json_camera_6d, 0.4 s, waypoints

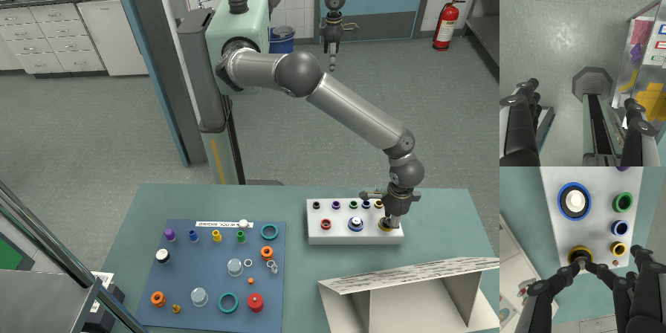R 411 149 985, 15 58 80, 5 -81 58, 6, tips 0 -13 144, 23 78 145, 0 11 146, -23 77 145. L 339 -449 1383, 12 69 71, -14 72 -68, 126, tips 0 76 145, 23 -74 147, 0 -74 147, -23 -74 147. Base. Camera 945, -12 -69 -71
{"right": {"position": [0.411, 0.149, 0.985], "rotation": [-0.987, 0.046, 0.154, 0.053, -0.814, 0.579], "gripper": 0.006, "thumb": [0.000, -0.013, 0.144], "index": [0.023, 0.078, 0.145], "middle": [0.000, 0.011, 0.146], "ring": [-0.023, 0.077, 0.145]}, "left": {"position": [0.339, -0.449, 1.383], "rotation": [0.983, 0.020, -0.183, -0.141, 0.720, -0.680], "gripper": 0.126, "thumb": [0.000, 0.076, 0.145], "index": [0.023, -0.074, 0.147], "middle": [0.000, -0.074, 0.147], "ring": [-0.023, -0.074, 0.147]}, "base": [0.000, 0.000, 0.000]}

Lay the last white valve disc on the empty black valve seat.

{"right": {"position": [0.411, 0.149, 0.986], "rotation": [-0.987, 0.047, 0.154, 0.052, -0.814, 0.579], "gripper": 0.003, "thumb": [0.000, -0.013, 0.143], "index": [0.023, 0.078, 0.145], "middle": [0.000, 0.011, 0.147], "ring": [-0.023, 0.077, 0.145]}, "left": {"position": [0.339, -0.449, 1.383], "rotation": [0.983, 0.019, -0.184, -0.141, 0.719, -0.681], "gripper": 0.126, "thumb": [0.000, 0.076, 0.145], "index": [0.023, -0.074, 0.147], "middle": [0.000, -0.074, 0.147], "ring": [-0.023, -0.074, 0.147]}, "base": [0.000, 0.000, 0.000]}
